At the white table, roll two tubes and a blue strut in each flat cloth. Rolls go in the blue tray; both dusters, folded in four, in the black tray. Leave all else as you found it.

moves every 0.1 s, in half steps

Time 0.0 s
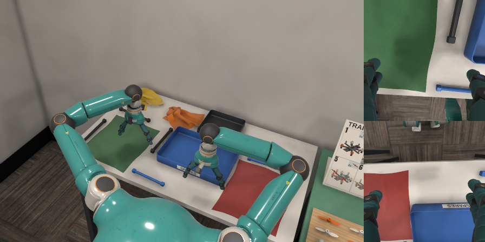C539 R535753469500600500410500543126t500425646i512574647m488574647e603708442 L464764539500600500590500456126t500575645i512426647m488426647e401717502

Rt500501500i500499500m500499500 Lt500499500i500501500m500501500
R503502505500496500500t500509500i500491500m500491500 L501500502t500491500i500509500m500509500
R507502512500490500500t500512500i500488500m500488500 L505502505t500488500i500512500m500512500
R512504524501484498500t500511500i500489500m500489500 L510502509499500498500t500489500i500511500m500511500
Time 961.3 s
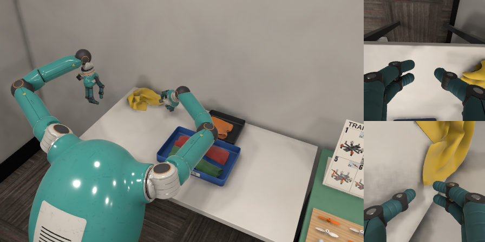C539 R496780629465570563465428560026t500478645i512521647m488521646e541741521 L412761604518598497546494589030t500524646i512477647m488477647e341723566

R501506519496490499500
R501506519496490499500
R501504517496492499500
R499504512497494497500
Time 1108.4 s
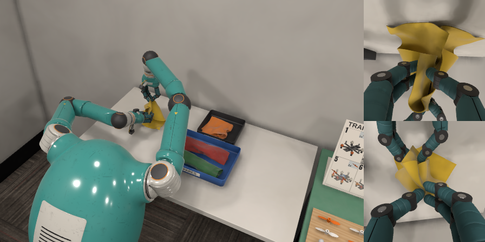C539 R478753600499599510413494549000t500491645i512506648m488506648e511710529 L475772588549545575416501555003t500510646i512490647m488488647e382756582

L498500501t500494500i500506500m500506500
L497500503t500494500i500506500m500506500
Lt500494500i500506500m500506500
Li500507499m500507499
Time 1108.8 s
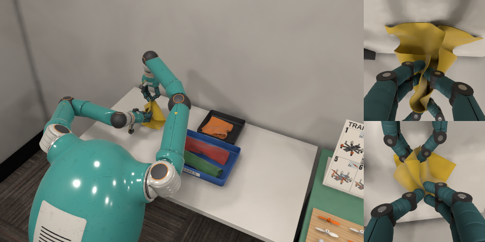C539 R478754600499599510413494549000t500491645i512506648m488506648e511710529 L474772588549545575416501555000t500507648i512494649m488493648e381756582

Lt500496498i500505498m500504498
Lt500485493i500513494m500512495
Lt500476486i500520490m500519490
Lt500470481i500525486m500524487
hold
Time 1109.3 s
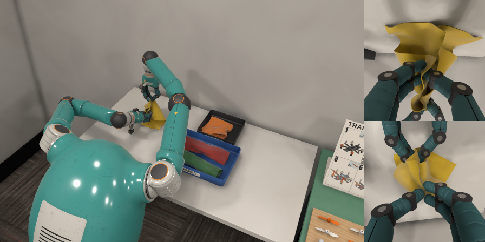C539 R478754600499599510413494549000t500491645i512506648m488506648e511710529 L474772588549545575416501555000t500504646i512495648m488495647e381756582

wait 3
Rt500525485
Rt500518490i500485491m500485491
Rt500502497i500500497m500500497
Rt500491500i500511499m500510499
Rt500488501i500512499m500512499
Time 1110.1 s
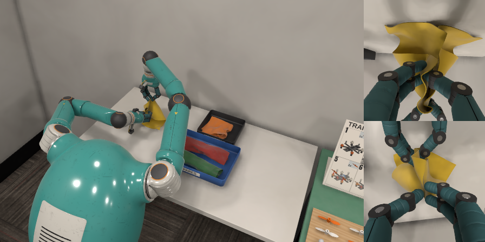C539 R478754600499599510413494549005t500488644i512510646m488510646e511710529 L475772588549545575416501555000t500504646i512496648m488496647e381756582

Rt500488502i500512500m500512500
Rt500495501i500506501m500506501
Ri500502501m500502501
hold
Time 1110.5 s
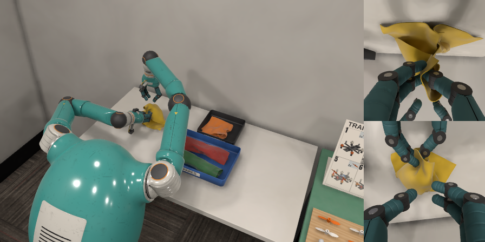C539 R478753600499599510413494549022t500480645i512519647m488519647e511710529 L475772588549545575416501555000t500504646i512496648m488496647e381756582

Ri500499500m500499500
hold
hold
hold
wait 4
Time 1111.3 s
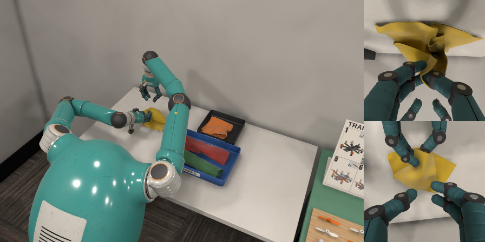C539 R478753600499599510413494549021t500480645i512518647m488518647e511710529 L475772588549545575416501555000t500504646i512496648m488496647e381756582

R503488497501498502500i500501500m500501500
R505476495503494503500t500499500i500502500m500502500
R510468494505492504500
R513470491505490504500
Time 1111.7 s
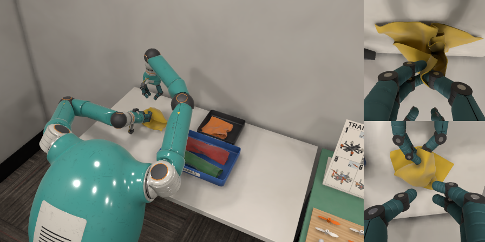C539 R479748599497599513411491545023t500480646i512520647m488520647e514708528 L474772588549545575416501555000t500504646i512496648m488496647e381756582

R518472487507484504500t500499500
R524474480510480507500
R533478472512478510500
R537480467512476510500e581494463
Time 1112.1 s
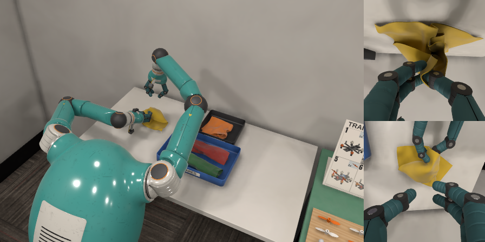C539 R485743595489597520406484530024t500479646i512520647m488520647e527707523 L474772588549545575416501555000t500504646i512496648m488496647e381756582

R540482462512474510500
R539484457512474510500
R539492459514476510500
R536496460518476511500
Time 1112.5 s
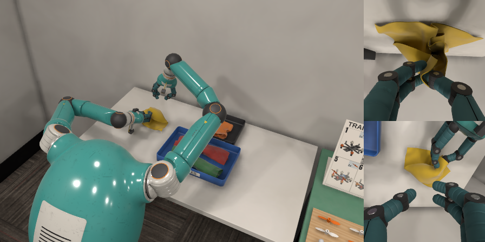C539 R492740587480594526404476512024t500479646i512520647m488520647e544708513 L474772588549545575416501555000t500504646i512496648m488496647e381756582

R532500461520476512500
R529502463520476510500
R527502464520476510500
R524502465520478510500e554524441
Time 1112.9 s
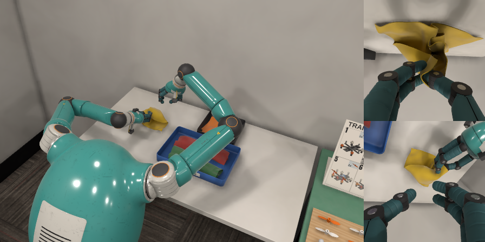C539 R498740579468588535405469491024t500479646i512520647m488520647e558714501 L474772588549545575416501555000t500504646i512496648m488496647e381756582

R521504469518480509500e544520446
R518504472516482509500
R517506476514484508500
R514506479510486507500
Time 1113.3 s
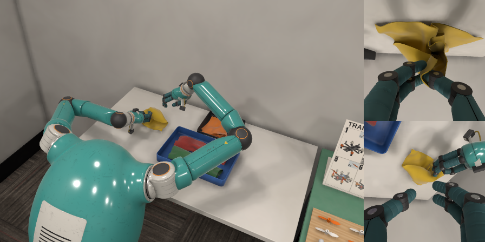C539 R502741572456580541410465473024t500479646i512520647m488520647e567719491 L475772588549545575416501555000t500504646i512496648m488496647e381756582

R508504488505492504500
R501500496502498501500
hold
hold
hold
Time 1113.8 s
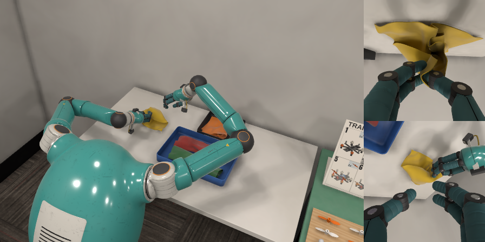C539 R503742571455579542411465470024t500479646i512520647m488520647e568720488 L474772588549545575416501555000t500504646i512496648m488496647e381756582

R500502500502500501500 L498494499505504504500
R501502498502498501500 L498488501508508509500
R503500497504498501500 L497482503507510510500e490494499
R503500497504498501500 L497478503507512512500e486502498
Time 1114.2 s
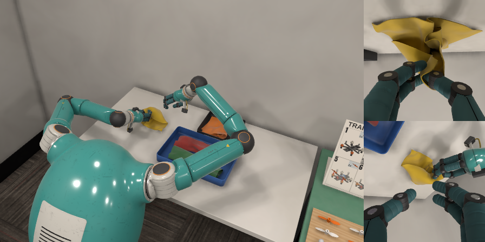C539 R503742571454578543412465469024t500479646i512520647m488520647e569720487 L474770589550544574419494558000t500504646i512496648m488496647e380755582

R502500499504496499500 L496478505509514513500e484492499
R501500498504496499500 L496476505509514513500i500523487
R501500496506498502500 L496474505508516515500
R504500495506498502500 L496472505510516515500
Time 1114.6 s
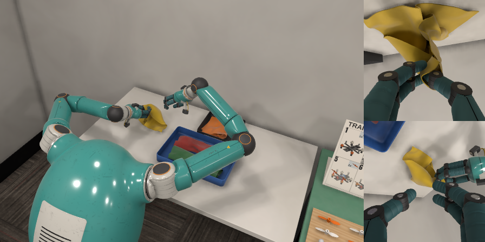C539 R503742570453577544412466466024t500479646i512520647m488520647e570721485 L474765589553545572426484565000t500504646i512496648m488496647e376751582

R503502497506496500500 L496472505510516515500
R501504496506496500500 L496472505512518518500
R503502497506498500500 L496474505512518518500
R504500495506498500500 L495474505514518516500
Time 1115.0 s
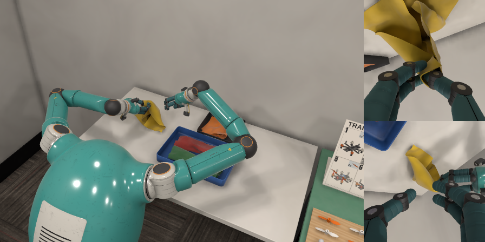C539 R504742570452574547413468462024t500479646i512520647m488520647e571722483 L473759591557546568439468572000t500504646i512496647m488496647e372744582

R502502494506496500500 L495474505514520516500
R502502494506496500500 L496474505515520519500e474462495
R504502495506496500500 L496474505515520519500e477462493
R504502495506496500500 L495472503516522517500e472464490
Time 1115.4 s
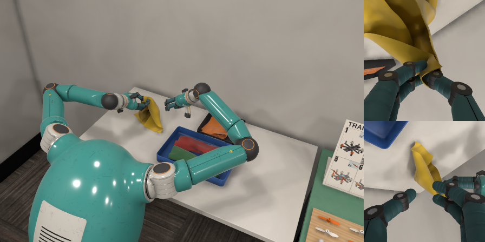C539 R504742568451572549414470458024t500479646i512520647m488520647e572723480 L472753592561546565455452576000t500504646i512496647m488496647e367737581

R502504494506496500500 L495474503516522517500
R502502494508496500500 L495474505517522519500
R504502495508496500500 L496474505517522519500
R502502494508496500500 L496472505517522519500
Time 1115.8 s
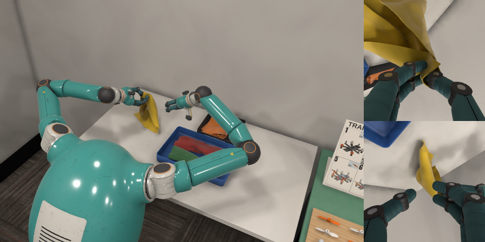C539 R505743567449569552416473454024t500479646i512520647m488520647e574724477 L471748592565546560475438574000t500504646i512496647m488496647e362730579

R502504494508496500500 L495472505517522519500
R502504492508496500500 L495474503517524519500
R502504492506496500500 L495472503517524519500
R502502492506496500500 L495472503519524520500
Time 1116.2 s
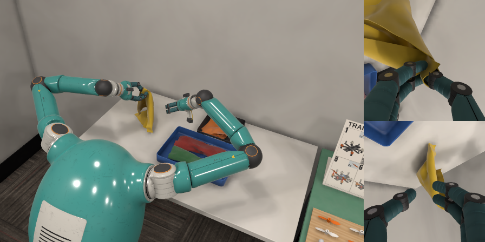C539 R505744566448566554417475450024t500479646i512520647m488520647e575725474 L470743593568548556495428569000t500504646i512497647m488496647e358725576

R502502492508496500500 L495472503522524519500
R504504493508496500500 L495472503522524517500
R502504492508494500500 L496472501522524517500e483478487
R502504492508494500500 L494472500522524517500e485476485
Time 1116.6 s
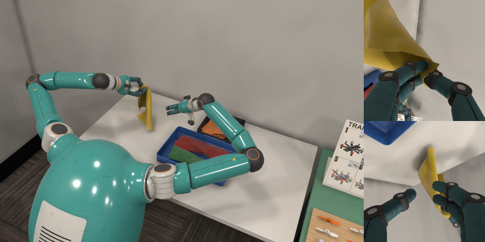C539 R505744564446563556419478446024t500479646i512520647m488520647e576726470 L469736594571549551518417553000t500503646i512497647m488496647e354721574

R502502492508496500500 L494472500522524517500
R502504492508496500500 L494472500522524517500
R502504494508496500500 L496472501522524517500t500473483
R502504492508496500500 L496472501522522517500
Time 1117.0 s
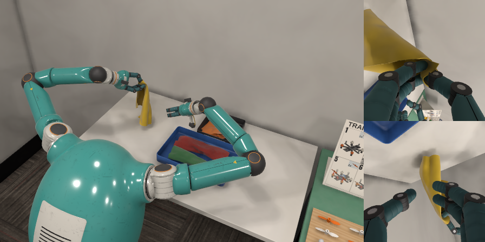C539 R506745563444559558421482442024t500479646i512520647m488520647e577727467 L468730594574549546537413534000t500503646i512497647m488496647e352717571

R502504492508496500500 L496472499522524517500
R502504492508496500500 L494472500522524517500
R502504492508498500500 L496472501520524516500
R500504492508500500500 L496474499520522516500
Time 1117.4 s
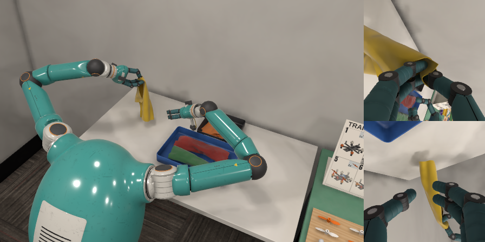C539 R506746561443555560422486439024t500479646i512520647m488520647e577728463 L467724594575551541551415513000t500503646i512497647m488496647e351715570

R500504492506502500500 L496474499520522516500
R500504492506502500500 L496474499520522516500
R502504492508502500500 L496476499521522514500
R502504492508504500500 L499476498521522512500
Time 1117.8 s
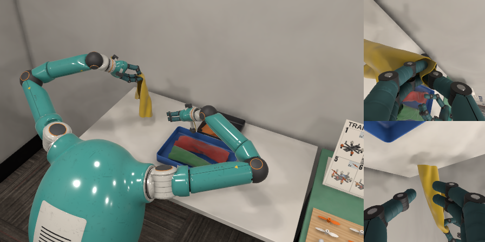C539 R506746560443553564421488439024t500479646i512520647m488520647e578728459 L466719593576554537560420494000t500503646i512497647m488496647e351714570

R502504492508504500500 L497476497522520510500
R500504492506502500500 L496478499522520510500
R500504492507502498500 L496478499520520512500
R500506492506502500500 L499478498520518512500e504488499
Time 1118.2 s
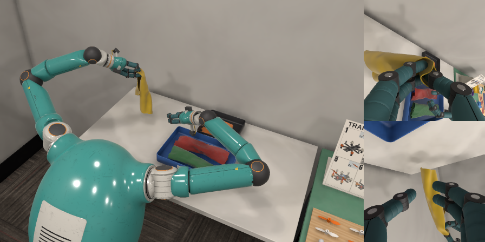C539 R507747558445549568420493441024t500479646i512520647m488520647e578727455 L465714593577554534564429469000t500503646i512497647m488496647e352713570

R500506492506502500500 L499478498520518510500
R501504490506502500500 L497480497518518509500
R500504492506502500500 L496482499516516509500
R500504494506502500500 L497480497517516507500
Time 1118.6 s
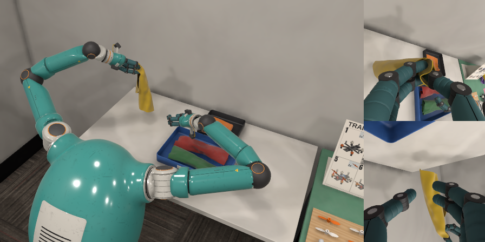C539 R507748556446545571419496442024t500479646i512520647m488520647e578726451 L465709592577555531563439452000t500503646i512497647m488496647e353711570

R500504494506502500500 L499482498517516507500
R500504494504502499500 L499484498516514509500
R500504494504502499500 L499486498514512508500
R500502494504502501500 L499484498513512506500
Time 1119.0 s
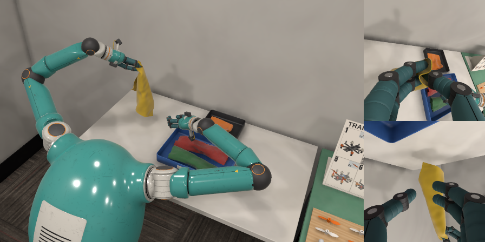C539 R507749555448543574418498443024t500479646i512520647m488520647e577725449 L465706592577556529560449439000t500503646i512497647m488496647e354710571

R500502494504502501500 L499486498511512505500
R499502496504502499500 L499488498511512505500
R501502498
hold
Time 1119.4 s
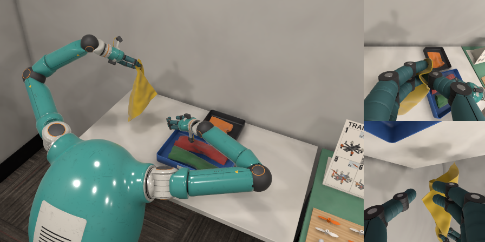C539 R507749554449541576417500444024t500479646i512520647m488520647e577724447 L464703591578556528557456431000t500503646i512497647m488496647e355710571

hold
hold
hold
hold
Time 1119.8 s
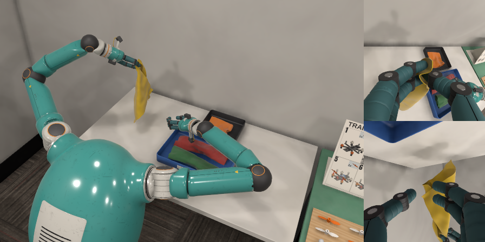C539 R507749554449541576417500444024t500479646i512520647m488520647e577724447 L464703591578556528557455431000t500503646i512497647m488496647e355710571

hold
hold
hold
hold
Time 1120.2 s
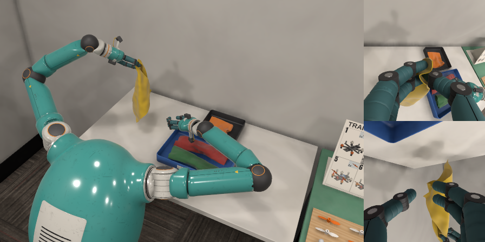C539 R507749554449541576417500444024t500479646i512520647m488520647e577724447 L464703591578556528557455431000t500503646i512497647m488496647e355710571

hold
hold
hold
hold
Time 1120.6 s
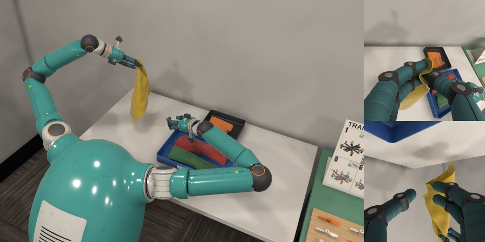C539 R507749554449541576417500444024t500479646i512520647m488520647e577724447 L464703591578556528557455431000t500503646i512497647m488496647e355710571

hold
hold
hold
hold
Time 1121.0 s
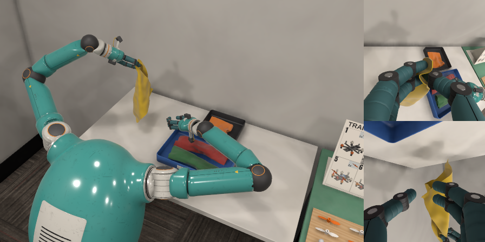C539 R507749554449541576417500444024t500479646i512520647m488520647e577724447 L464703591578556528557455431000t500503646i512497647m488496647e355710571

hold
hold
hold
hold
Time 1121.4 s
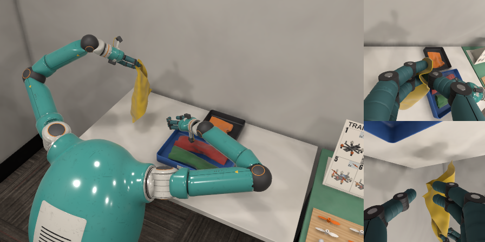C539 R507749554449541576417500444024t500479646i512520647m488520647e577724447 L464703591578556528557455431000t500503646i512497647m488496647e355710571

hold
hold
hold
hold
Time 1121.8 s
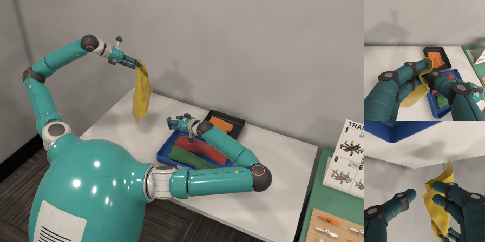C539 R507749554449541576417500444024t500479646i512520647m488520647e577724447 L464703591578556528557455431000t500503646i512497647m488496647e355710571

hold
hold
hold
hold
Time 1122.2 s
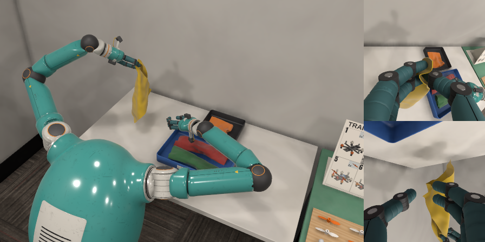C539 R507749554449541576417500444024t500479646i512520647m488520647e577724447 L464703591578556528557455431000t500503646i512497647m488496647e355710571

hold
hold
hold
hold
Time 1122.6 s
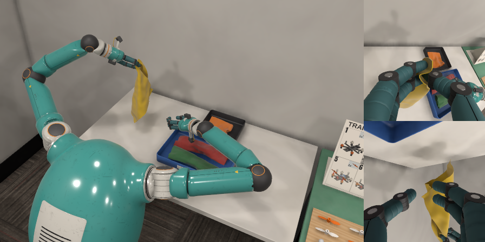C539 R507749554449541576417500444024t500479646i512520647m488520647e577724447 L464703591578556528557455431000t500503646i512497647m488496647e355710571

hold
hold
hold
hold
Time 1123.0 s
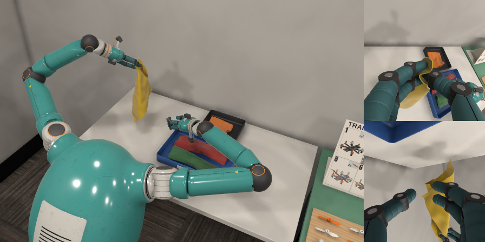C539 R507749554449541576417500444024t500479646i512520647m488520647e577724447 L464703591578556528557455431000t500503646i512497647m488496647e355710571

hold
hold
hold
hold
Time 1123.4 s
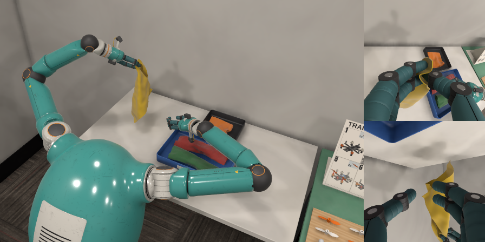C539 R507749554449541576417500444024t500479646i512520647m488520647e577724447 L464703591578556528557455431000t500503646i512497647m488496647e355710571

hold
hold
hold
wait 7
L500498500503502497500
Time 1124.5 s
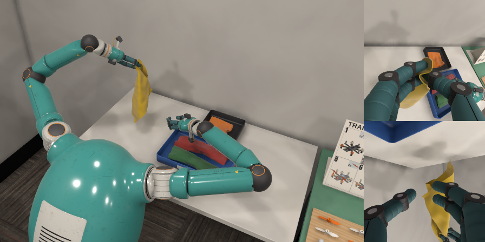C539 R507749554449541576417500444024t500479646i512520647m488520647e577724447 L464703591578556528557455431000t500503646i512497647m488496647e355710571

L500498500504502493500
L498500501505504491500
L499500502506504487500
L499500502506504485500
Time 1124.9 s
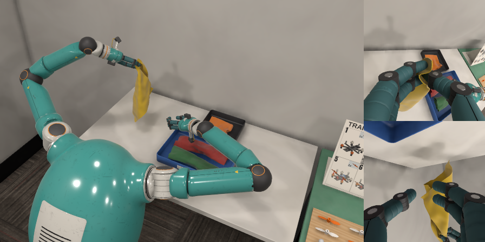C539 R507749554449541576417500444024t500479646i512520647m488520647e577724447 L464703592582550527552454428000t500503646i512497647m488496647e351711569

L500500500506504485500
L500500500507506483500
L499500502507506481500
L499500502505506481500
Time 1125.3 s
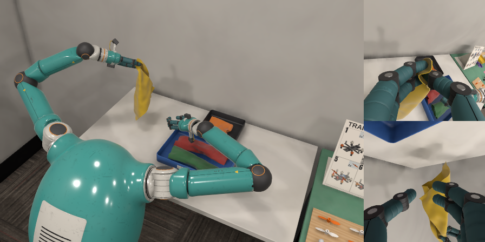C539 R507749554449541576417500444024t500479646i512520647m488520647e577724447 L464703592589538526543452424000t500503646i512497647m488496647e346714567

L499498502507506481500
L499500502507506481500
L499500502507504483500
L502500501507504483500
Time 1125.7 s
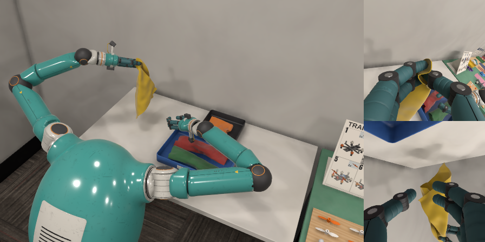C539 R507749554449541576417500444024t500479646i512520647m488520647e577724447 L464702592594524524534450420000t500503646i512497647m488496647e341716563

L502500501507506483500
L501500502504506485500
L499500502504504487500
L500500500506504487500
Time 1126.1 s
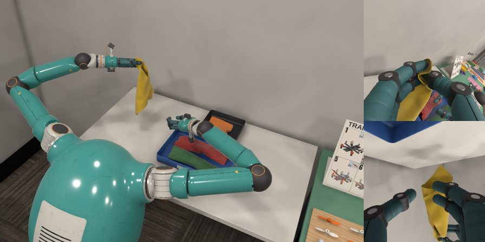C539 R507749554449541576417500444024t500479646i512520647m488520647e577724447 L465702592597514522526450418000t500503646i512497647m488496647e339717562

L500500500505502489500
L499500502
hold
hold
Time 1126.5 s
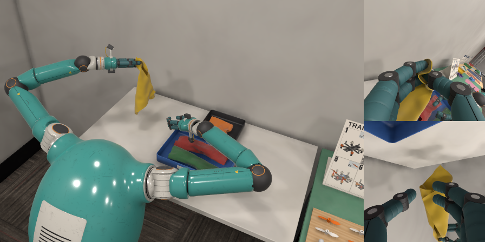C539 R507749554449541576417500444024t500479646i512520647m488520647e577724447 L465702592597507521522450416000t500503646i512497647m488496647e338718561

hold
hold
hold
hold
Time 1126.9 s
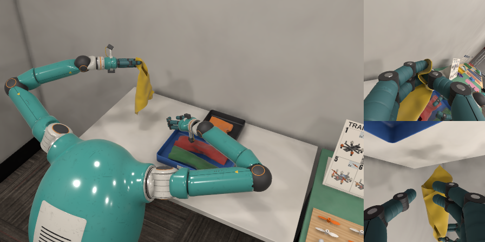C539 R507749554449541576417500444024t500479646i512520647m488520647e577724447 L464702593597508521522450416000t500503646i512497647m488496647e338718561

hold
hold
hold
hold
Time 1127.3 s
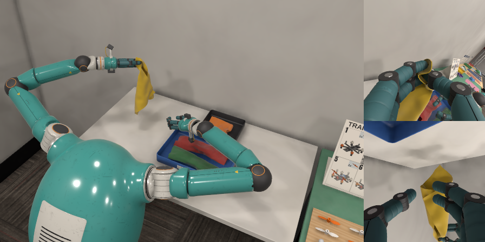C539 R507749554449541576417500444024t500479646i512520647m488520647e577724447 L465702593597508521522450416000t500503646i512497647m488496647e338718561

hold
hold
hold
hold
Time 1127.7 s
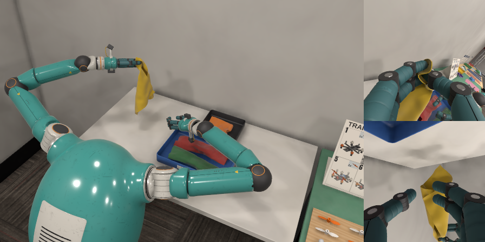C539 R507749554449541576417500444024t500479646i512520647m488520647e577724447 L465702593597508521522450416000t500503646i512497647m488496647e338718561

hold
hold
hold
R500500500500498500500 L500500500503504505500
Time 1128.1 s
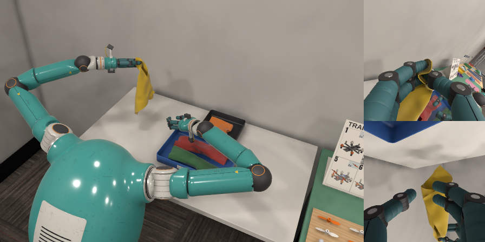C539 R507749554449541575417500444024t500479646i512520647m488520647e577724447 L465702592597508521522451416000t500503646i512497647m488496647e338718561

R502498501500496500500 L500500500503510511500
R501498502499494502500 L499502498504512516500
R501498504500492500500 L499500498506514516500
R499498502500490500500 L499500498507514519500e516502515
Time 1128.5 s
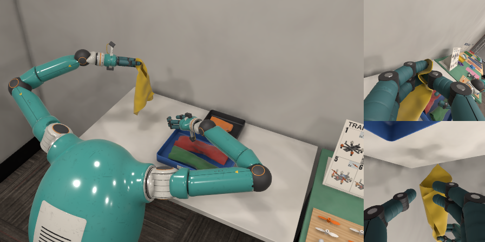C539 R507749554445541573420500440024t500479646i512520647m488520647e577725448 L464702592598518512519456412000t500503646i512497647m488496647e340719564

R501496502500490500500e501502502 L499500498507516521500
R501496502500490500500e500502506 L497500495509518521500
R501494504500490500500e502506507 L497500495508518523500
R501496504500490500500e502508509 L497500495507518525500
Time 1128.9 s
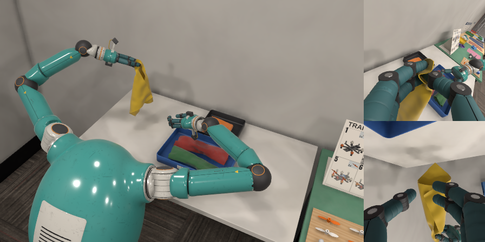C539 R507748555440541569424500435024t500479646i512520647m488520647e578726449 L464703591595532503515463408000t500503646i512497647m488496647e346719568

R503496503500490500500 L497500495507520525500
R501496502500488500500 L497502495509520526500
R501494504500488500500 L499500496509520526500
R501496504500488500500 L499502496509522526500
